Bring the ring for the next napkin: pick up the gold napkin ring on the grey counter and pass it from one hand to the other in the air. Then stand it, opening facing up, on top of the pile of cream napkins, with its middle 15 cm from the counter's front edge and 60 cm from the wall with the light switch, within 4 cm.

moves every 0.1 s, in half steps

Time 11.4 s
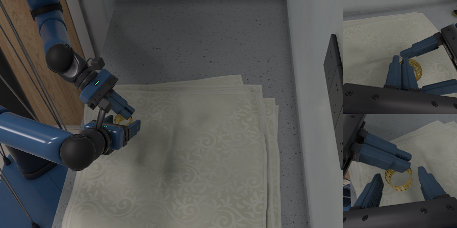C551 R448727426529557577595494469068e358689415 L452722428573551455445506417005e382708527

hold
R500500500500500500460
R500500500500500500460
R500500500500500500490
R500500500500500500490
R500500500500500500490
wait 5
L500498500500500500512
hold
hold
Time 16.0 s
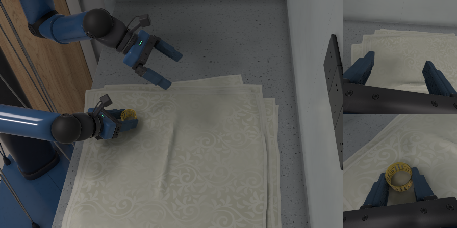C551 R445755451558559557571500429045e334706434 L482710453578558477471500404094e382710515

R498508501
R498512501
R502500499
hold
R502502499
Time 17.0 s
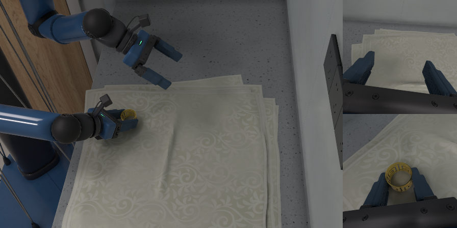C551 R445755451557559557571500429045e334706434 L482710453578557477471500404094e382710515

hold
hold
hold
hold
R499496498
R493488494
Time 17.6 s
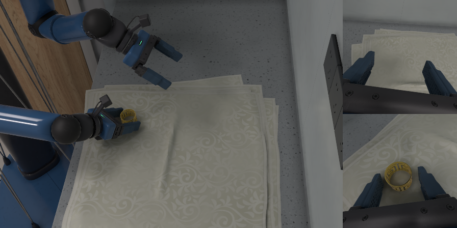C551 R445754451557559557571500429068e334706434 L482710453578558477471500404094e382710515

R488478488500502500526
R479464479
R472452473
R466446469
R464442466
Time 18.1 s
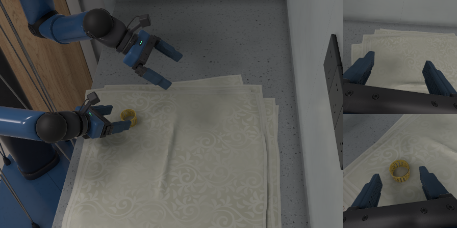C551 R438744444558559556570499429080e327708433 L482710453578558477471500404094e382710515

R468446469
R475454474
R480466481
R484476485
R493488494
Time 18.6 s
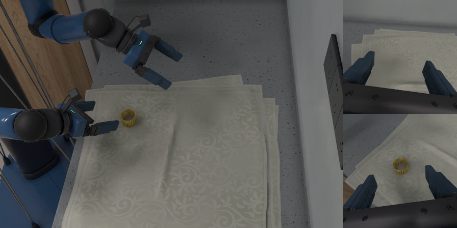C551 R431732437558559556570500429094e323708433 L482710453578558477471500404094e382710515

hold
hold
hold
hold
hold
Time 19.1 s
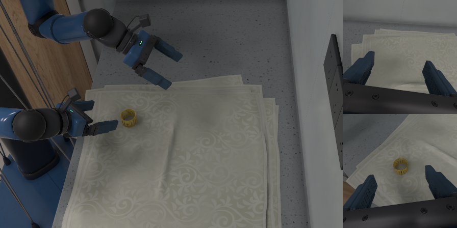C551 R431732437558559557570500429094e323708433 L482710453578558477471500404094e382710515

hold
hold
hold
hold
hold
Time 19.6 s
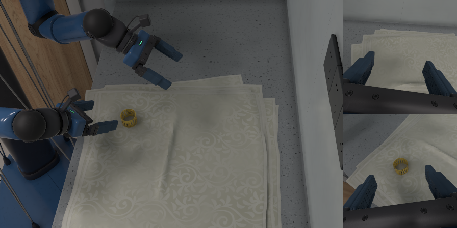C551 R431732437558559557570500429094e323708433 L482710453578558477471500404094e382710515

done
